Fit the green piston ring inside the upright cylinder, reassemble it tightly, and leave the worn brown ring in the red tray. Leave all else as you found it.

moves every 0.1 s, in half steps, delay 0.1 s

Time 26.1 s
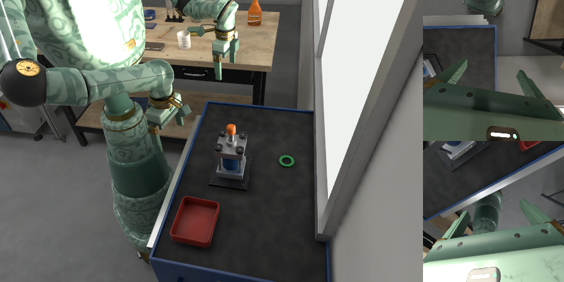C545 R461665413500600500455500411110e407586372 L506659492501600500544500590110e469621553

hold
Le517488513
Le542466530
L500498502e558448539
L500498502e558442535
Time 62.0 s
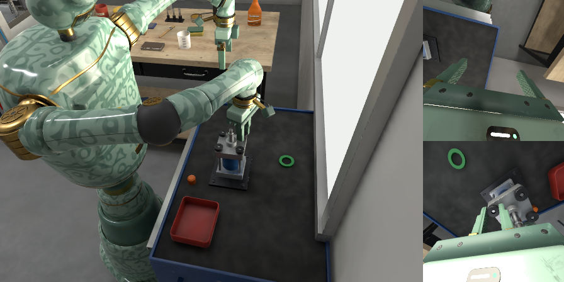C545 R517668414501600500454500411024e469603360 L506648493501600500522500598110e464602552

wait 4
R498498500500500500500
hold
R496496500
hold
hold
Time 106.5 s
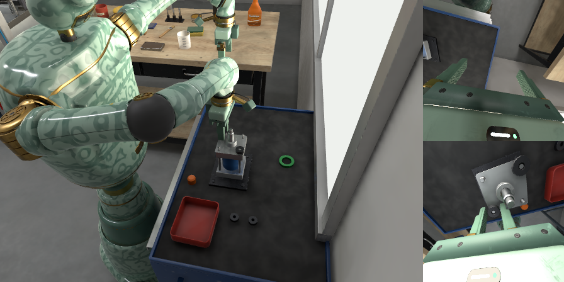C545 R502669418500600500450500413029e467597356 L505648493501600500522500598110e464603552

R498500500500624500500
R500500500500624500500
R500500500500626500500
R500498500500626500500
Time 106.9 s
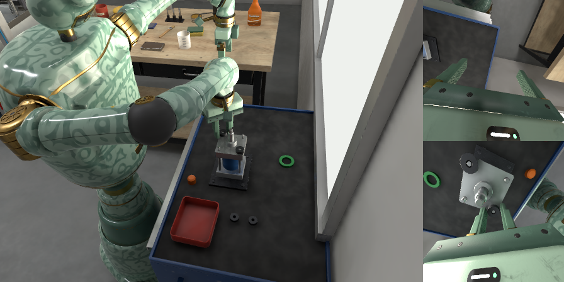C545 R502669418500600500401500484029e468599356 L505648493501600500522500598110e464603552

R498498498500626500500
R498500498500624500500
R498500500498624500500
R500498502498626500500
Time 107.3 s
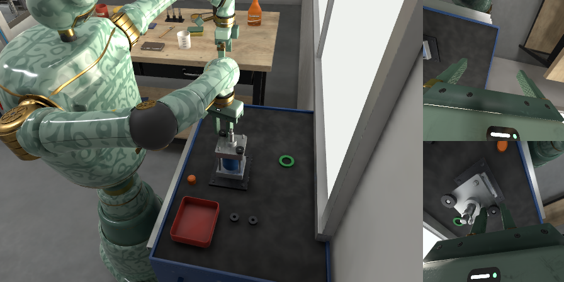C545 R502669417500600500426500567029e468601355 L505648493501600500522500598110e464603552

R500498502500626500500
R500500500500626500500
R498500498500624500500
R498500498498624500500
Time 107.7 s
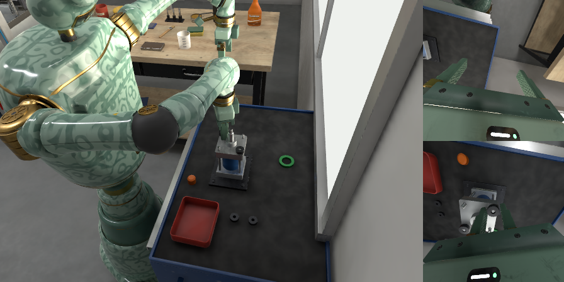C545 R502669418500600500507500600029e468604354 L505648493501600500522500598110e464603552

R498500500498624500500
R500498502500624500500e502522496
R500500500500626500500
R500500500500626500500
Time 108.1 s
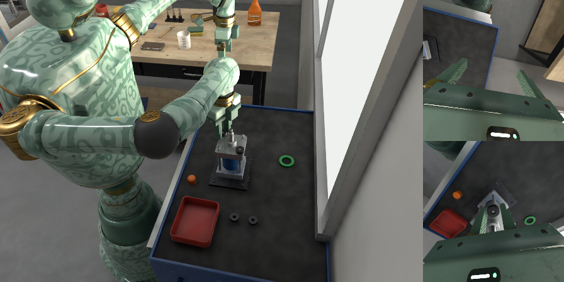C545 R502669418500600500582500557029e469608353 L505649493501600500522500598110e464603552

R498498500498624500500
R498498500498614500485
R498500500500560500500
R500500500500494500500
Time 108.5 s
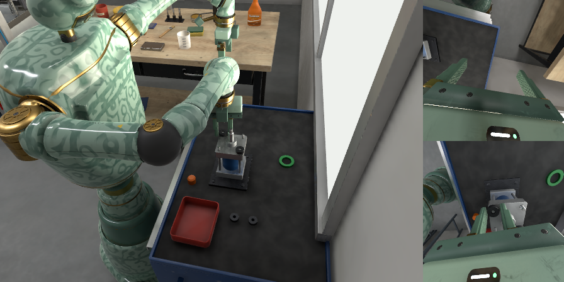C545 R501669418500600500597500478024e469611353 L505648493501600500522500598110e464603552

R500500500500432500500
R500500500500394500500
R500500500500378500500
R500500500502376500500
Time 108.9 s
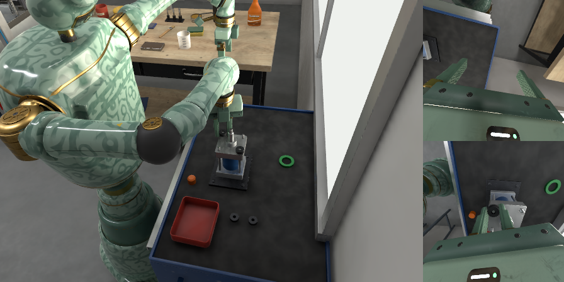C545 R501669418500600500596500530024e469608354 L505648493501600500522500598110e464603552

R500500500502376500500
R500500500500374500500
R502500500500374500500
R502500500500374500500
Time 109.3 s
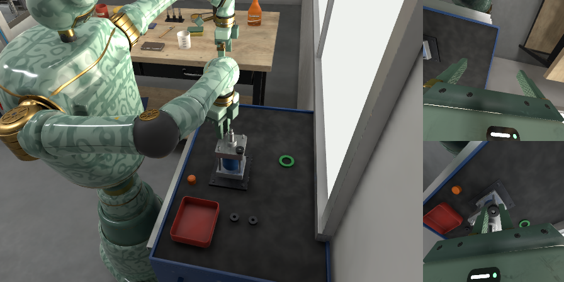C545 R501668418500600500537500593024e468604354 L505648493501600500522500598110e464603552

R502502500500376500500
R502502500502374500500
R502502500502374500500
R502502500502374500500
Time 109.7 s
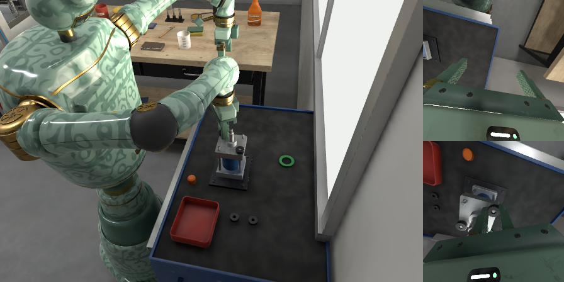C545 R501668418500600500450500587024e468601355 L505648493501600500522500598110e464603552

R502502500502376500500
R502502500502376500500
R500502500502376500500
R500502500502374500500
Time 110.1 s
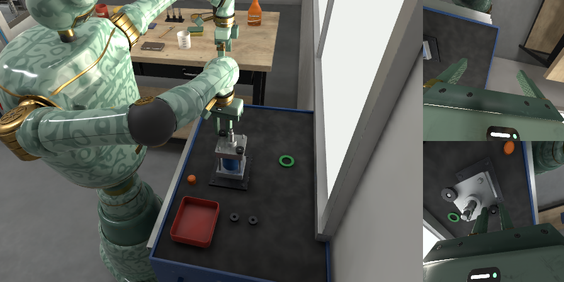C545 R502668418500600500401500515024e467598356 L505648493501600500522500598110e464603552

R500502500500374500500
R500502500500374500500
R500502500500376500500
R500502500500374500500
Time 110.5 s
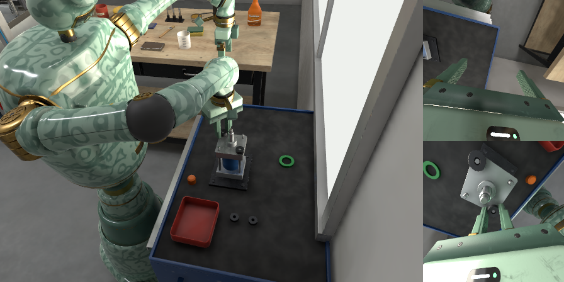C545 R502668418500600500427500432024e467596356 L505648493501600500522500598110e464603552

R500502500500374500500
R500502500500384500500
R500502500500426500500
R500502500500470500500
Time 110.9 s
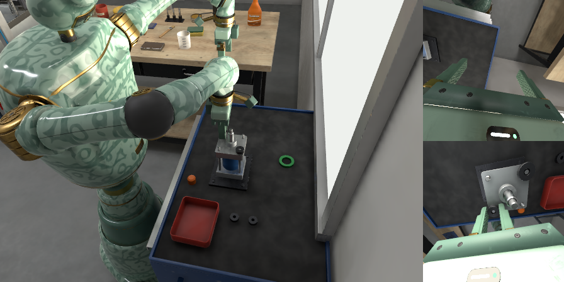C545 R502668418501600500502500400024e467595357 L505648493501600500522500598110e464603552

hold
hold
R500502500500516500510
R500502500500538500506
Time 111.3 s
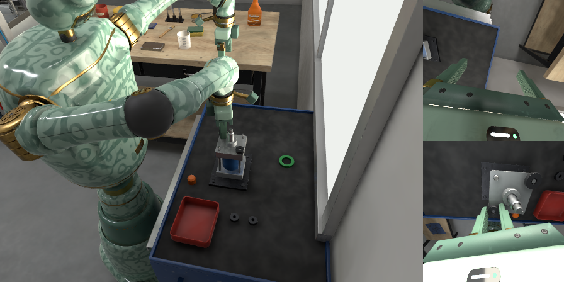C545 R502668418501600500507500400024e467595357 L505648493501600500522500598110e464603552

R500502500500574500500
R498500500500604500500e502512494
R498498500500622500500
R498498500500624500500
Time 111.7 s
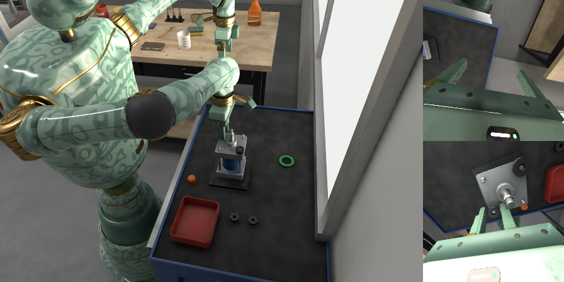C545 R502669418500600500451500413030e467597356 L506648493501600500522500598110e464602552

R500500500500626500500
R500500500500624500500
R500500500500626500500
R498498500500626500500
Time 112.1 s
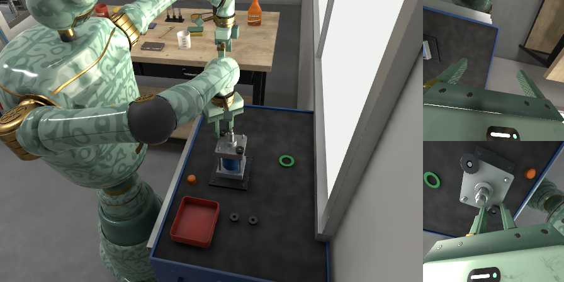C545 R502669418500600500401500484030e467599356 L505649493501600500522500598110e464602552

R498498500500626500500
R498500500500624500500
R500500500498624500500
R500500500498624500500
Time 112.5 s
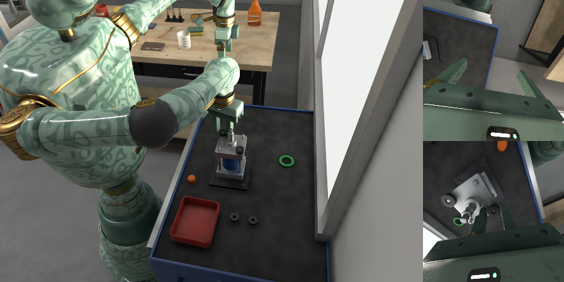C545 R502669418500600501426499567030e468601355 L505648493501600500522500598110e464602552

R498500500498626498500e502518496
R498500500500626498500
R498500500500626500500
R498498500500624500500
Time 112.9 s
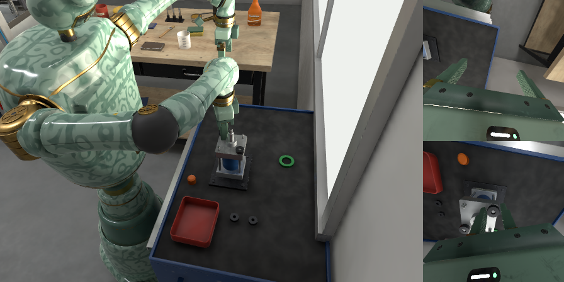C545 R502669418501600500508500600030e468604354 L505648493501600500522500598110e464603552

R500498500500624500500
R500500500500624500500
R500500500500626500500
R498500500500624500500
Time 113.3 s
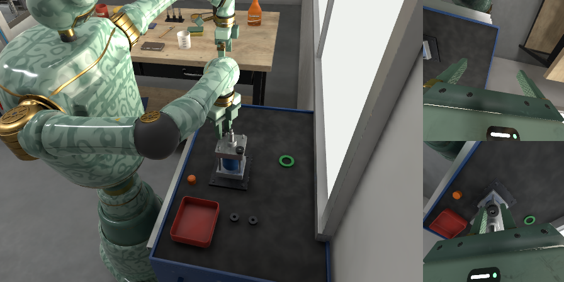C545 R502669418500600500582500557030e469608353 L505648493501600500522500598110e464603552

R498500500500626500500
R498500500500614500484
R500498500500560500500
R500500500500494500500
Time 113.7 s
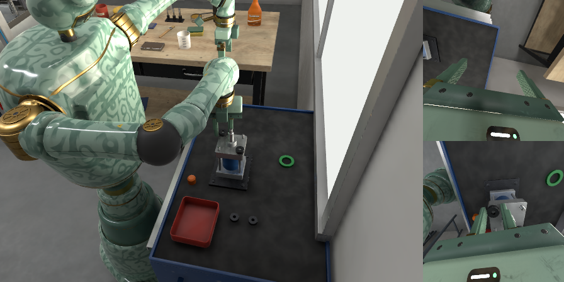C545 R502669418500600500598500478024e469611353 L505648493501600500522500598110e464603552

R500500500500434500500
R500500498500394500500
R500500498500378500500
R500500498500374500500
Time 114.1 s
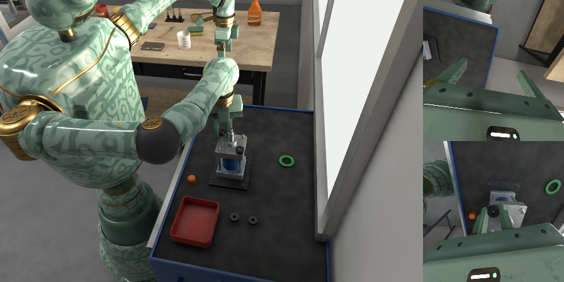C545 R501669418500600500596500529024e469608353 L505648493501600500522500598110e464603552

R500498498500374500500
R500498500500374500500
R502498500500374500500
R502498500500374500500
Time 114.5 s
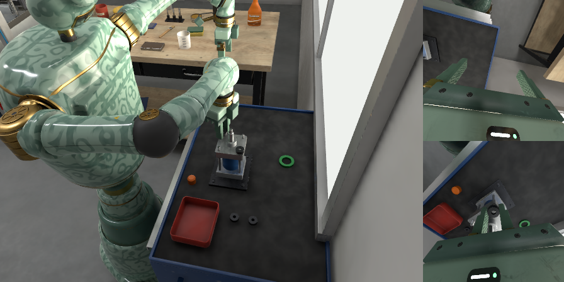C545 R501669418500600500537500593024e468604354 L505648493501600500522500598110e464603552

R502498500500376500500
R502498500500376498500
R502498500502374500500
R502498500502374500500
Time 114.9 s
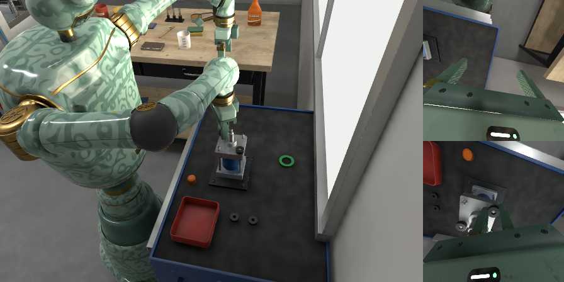C545 R501669417500600500450500587024e468600355 L505648493501600500522500598110e464603552

R502498500502376500500
R500498502502376500500
R500498502502374500500
R500498502502374500500
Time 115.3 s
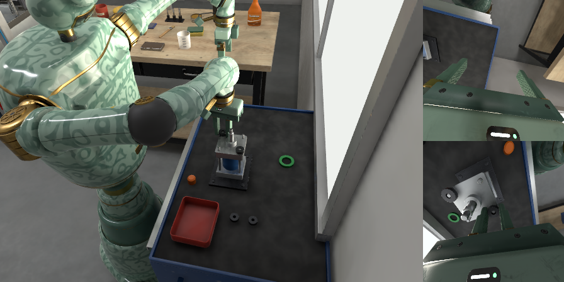C545 R502668417500600500401500515024e467598356 L505648493501600500522500598110e464603552

R500498502502374500500
R500498502502374500500
R500498502500376500500
R500498502500376500500
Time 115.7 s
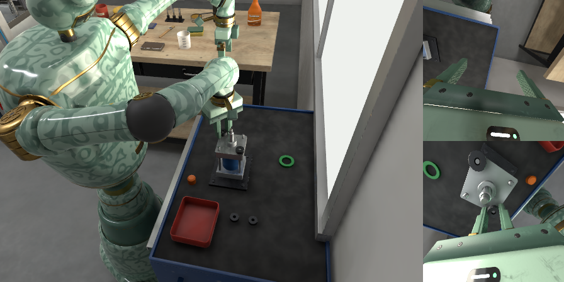C545 R502668417500600500427500432024e467596357 L505648493501600500522500598110e464603552

R498498500500374500500
R498498500500384500500
R498498500500424502500
hold
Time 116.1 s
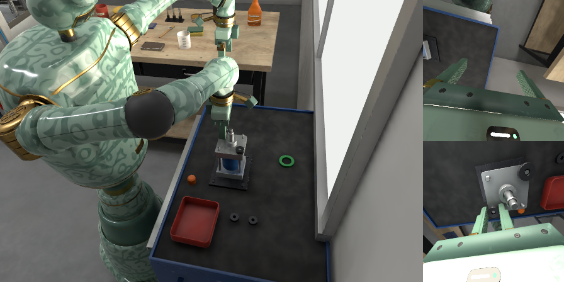C545 R502668418501600500502500400024e467595357 L506649493501600500522500598110e464603552

hold
R498498500500500500500
hold
R498498500500502500510
R498498500500516500506
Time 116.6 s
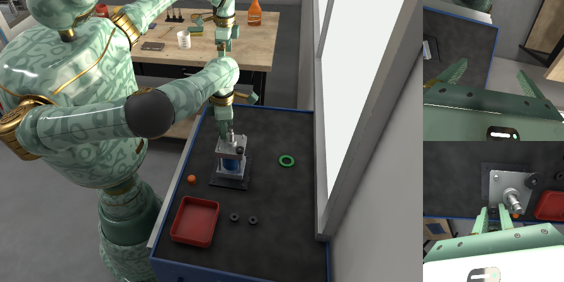C545 R502668418500600500507500400029e467595357 L506649493501600500522500598110e464603552

R498498500500536500500
R500500500500572500500
R500500500500604500500e502516492
R500500500500620500500
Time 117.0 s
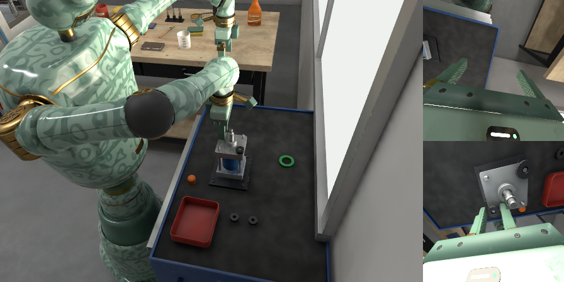C545 R502668418500600500461500408030e467596357 L505649493501600500522500598110e464603552

R498500498500626500500
R498498500500626500500
R498498500500624500500
R500500500500624500500
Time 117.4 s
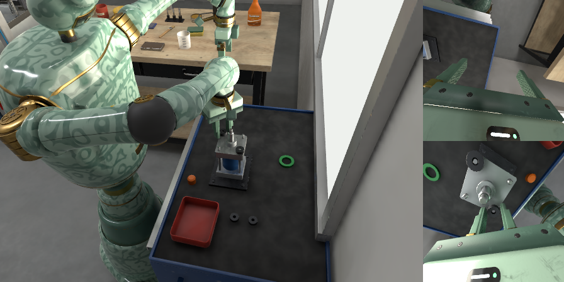C545 R502668418500600500404500473030e467598356 L505648493501600500522500598110e464603552

R500500500500624500500
R500500500500626500500
R498498500498626500500
R498500500498624500500
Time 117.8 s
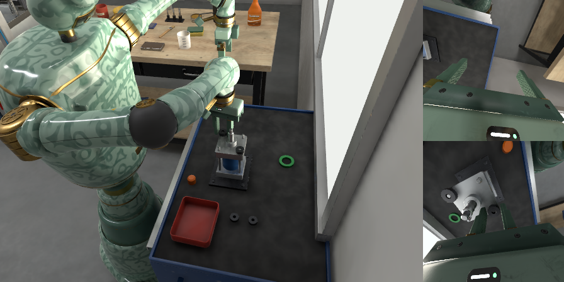C545 R502668418500600500420500559030e468600355 L505648493501600500522500598110e464603552

R498500500500624500500
R500500500500624498500
R500498500500626500500
R498498500500626500500
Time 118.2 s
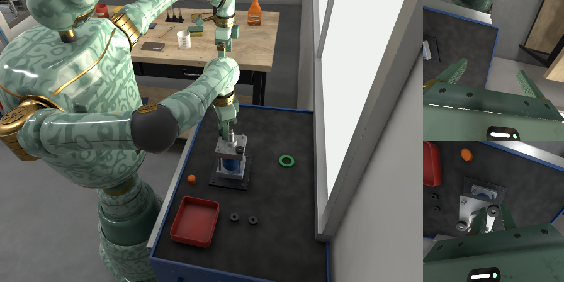C545 R502668418500600500496500600030e468603354 L505648493501600500522500598110e464603552

R498500500500626500500
R498500500498624500500
R500500500498626500500
R500500500500624500500
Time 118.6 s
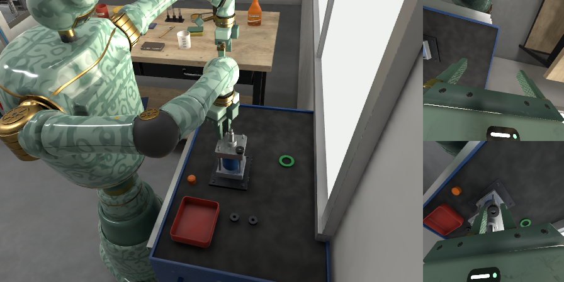C545 R502668418500600500576500565030e468606354 L505648493501600500522500598110e464603552

R500500500500624500500
R498498500500624500500
R498498500500614500484e502526498
R498500500500560500500
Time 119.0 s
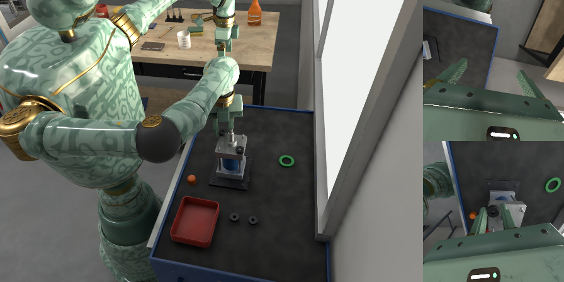C545 R502668418500600500599500484028e469610353 L505648493501600500522500598110e464603552

R500500500500494500500
R500500500500432500500
R500500500500394500500
R500500500500378500500
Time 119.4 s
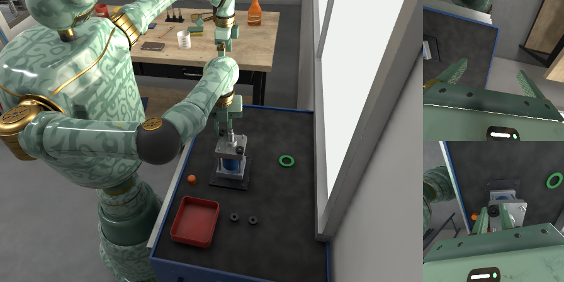C545 R501668418500600500598500518024e469609353 L505648493501600500522500598110e464603552

R500500500500374500500
R500500500500376500500
R502500500500376500500
R502500500500374500500
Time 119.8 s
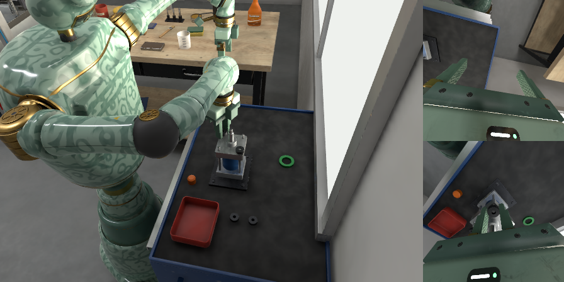C545 R501668418500600500547500588024e468604354 L505648493501600500522500598110e464603552

R502500500500376500500
R502500500500376500500
R502500500500376500500
R502500500500374500500
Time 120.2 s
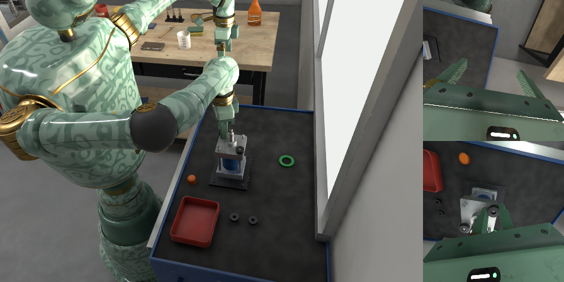C545 R501668418500600500460500592024e468601355 L505648493501600500522500598110e464603552

R502500500500374500500
R502500500500374500500
R502500500502374500500
R502500502502376500500
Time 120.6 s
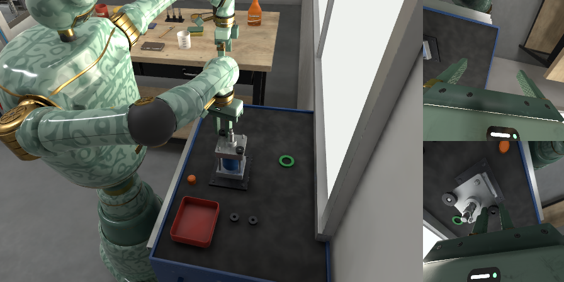C545 R502668417500600500403500526024e467598356 L505648493501600500522500598110e464603552

R502500502500376500500
R500500502500376500500
R500498502500374500500
R500498500500374502500
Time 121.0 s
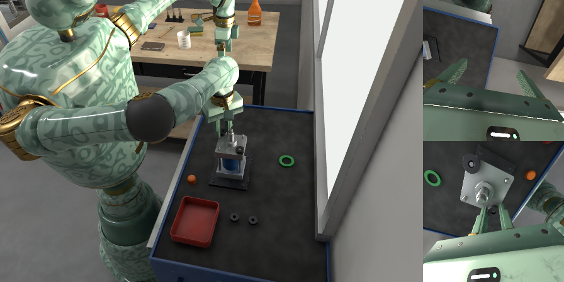C545 R502668418501600500420500440024e467596356 L505648493501600500522500598110e464603552

R500498500500376502500
R500498500500376500500
R500498500502384500500
R500496500500426500500
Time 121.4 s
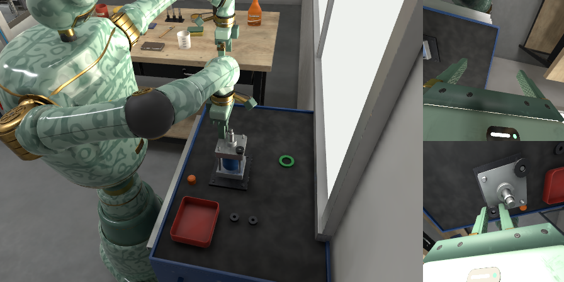C545 R502668418500600500495500400024e467595357 L505648493501600500522500598110e464603552

R500494500500470500500
R500494500
hold
hold
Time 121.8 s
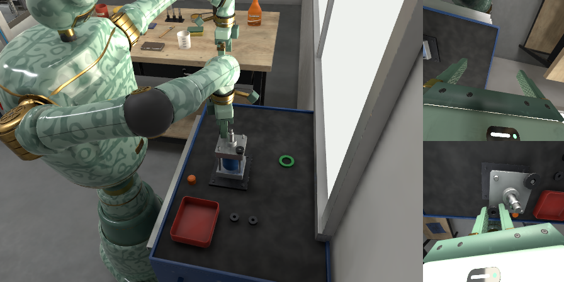C545 R502667418500600500508500400024e467594357 L505648493501600500522500598110e464603552

hold
R498480500500508500500
R498458500500518500500
R500428496500540500500
R503406490500564500500
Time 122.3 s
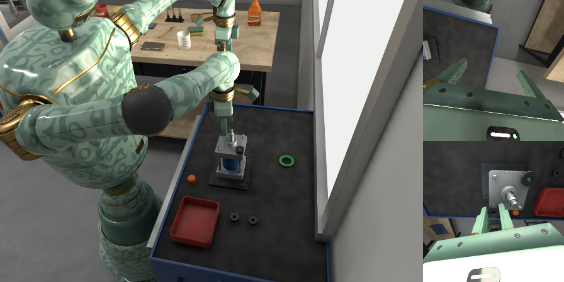C545 R502662418500600500499500400024e465590357 L506649493501600500522500598110e464603552

R511392479500578500500
R518398463498582500500
R529436439498580500500
R538484422500578500500
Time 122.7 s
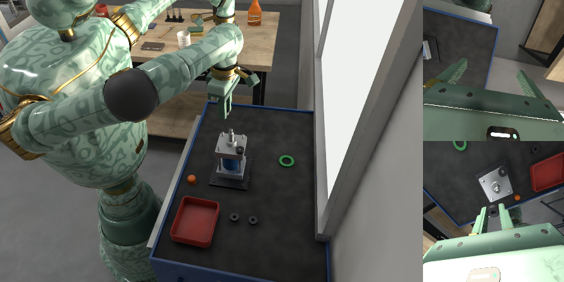C545 R505641412500600500446500416024e460580354 L505648493501600500522500598110e464602552

R543534412500582500500
R543566412500586500500
R540586416498590500500
R536594424500590500500
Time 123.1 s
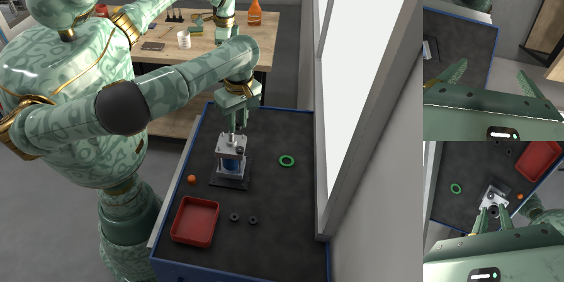C545 R513649394500600500408500462024e461588344 L506649493501600500522500598110e464603552

R534598432500588498500
R531602436498588498500
R527608443498590500500
R522612453500590500500
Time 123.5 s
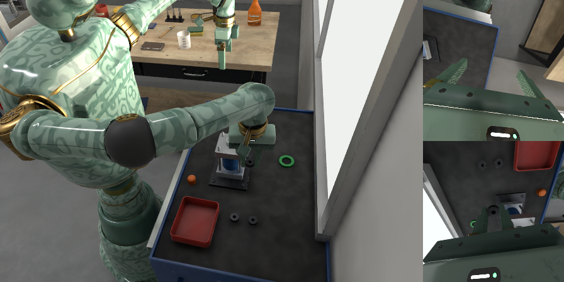C545 R520670379500600500403500525024e463602339 L505648493501600500522500598110e464603552

R516610467500584498500
R511604479498576498500
R505582490498558498500
R502558498500540498500
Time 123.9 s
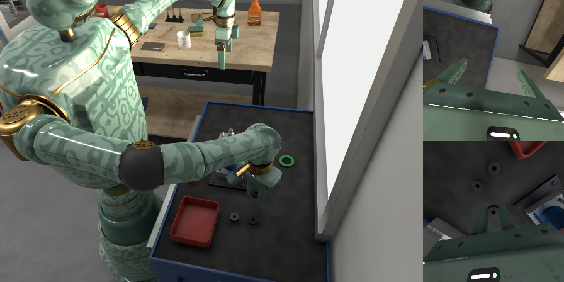C545 R524693373499600500433500575024e464615339 L505648493501600500522500598110e464603552

R500536502500520498500
R500526502
R498512500500500500500
hold
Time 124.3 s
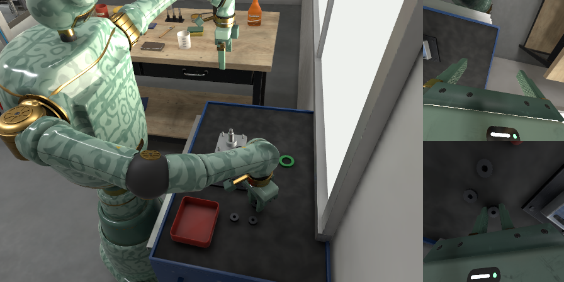C545 R524700373500600500444500583024e465619340 L505648493501600500522500598110e464602552

hold
hold
R500500502
R500502502
hold
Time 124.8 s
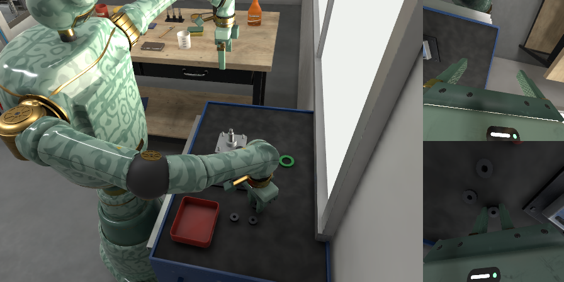C545 R524700373500600500444500583024e465619340 L505648493501600500522500598110e464602552

hold
R500500500
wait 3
R498500500500500500515
hold
hold
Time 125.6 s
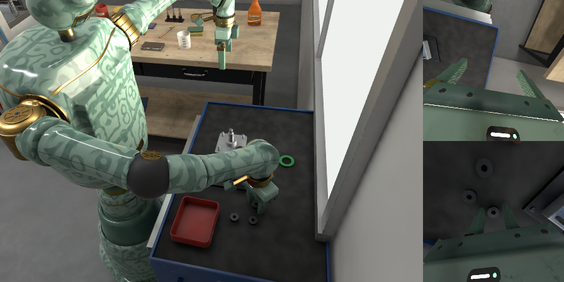C545 R524701373500600500443500582039e465619340 L505648493501600500522500598110e464603552

R500498500
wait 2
R498484500500508500500
R498466500500520500500
R498446502500552500500
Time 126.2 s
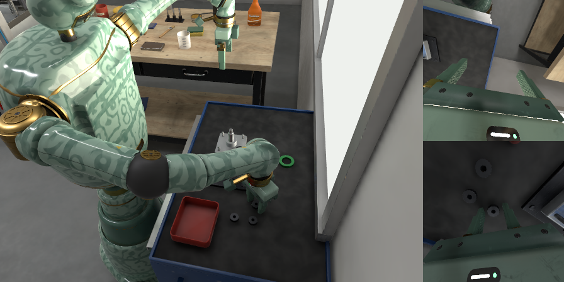C545 R524697373500600500449500586039e464617339 L506648493501600500522500598110e464603552

R496436508500586500500
R493428514500608500500
R491428520500616500500
R488428529500620502500
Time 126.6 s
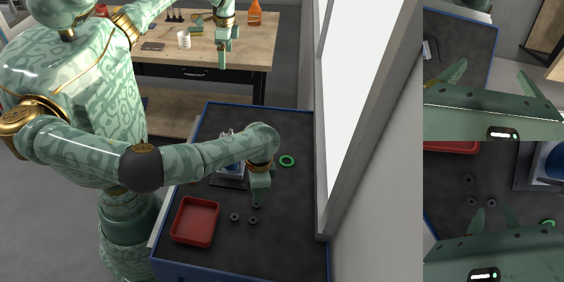C545 R523683375501600500517500599039e463610338 L505648493501600500522500598110e464603552

R484434535500620502490
R482438543500620502500
R480442547498620500500
R479446553498618500500
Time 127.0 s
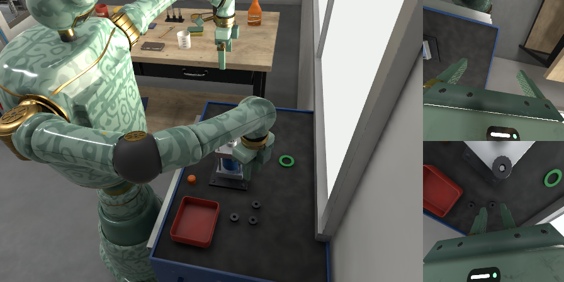C545 R519670384500600500586500551029e463603339 L505648493501600500522500598110e464603552

R477452557500618500500
R475460557500614502500
R477466551500604502500
R482474541500580500500
